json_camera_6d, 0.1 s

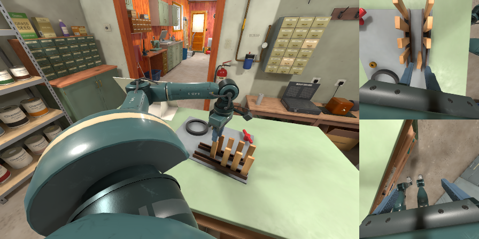R 390 299 115, 0 81 58, 46 52 -72, 110. L 159 71 554, 0 81 58, -68 43 -60, 30. Base. Head 63 35. Camera 1389, 0 -81 -58
{"right": {"position": [0.390, 0.299, 0.115], "rotation": [0.889, -0.266, 0.374, 0.459, 0.515, -0.724], "gripper": 0.110}, "left": {"position": [0.159, 0.071, 0.554], "rotation": [0.737, 0.392, -0.550, -0.676, 0.428, -0.600], "gripper": 0.030}, "base": [0.000, 0.000, 0.000], "head": [1.095, 0.618]}

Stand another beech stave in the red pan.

{"right": {"position": [0.390, 0.299, 0.115], "rotation": [0.889, -0.266, 0.374, 0.459, 0.515, -0.724], "gripper": 0.110}, "left": {"position": [0.159, 0.075, 0.557], "rotation": [0.740, 0.391, -0.547, -0.672, 0.430, -0.603], "gripper": 0.019}, "base": [0.000, 0.000, 0.000], "head": [1.094, 0.618]}
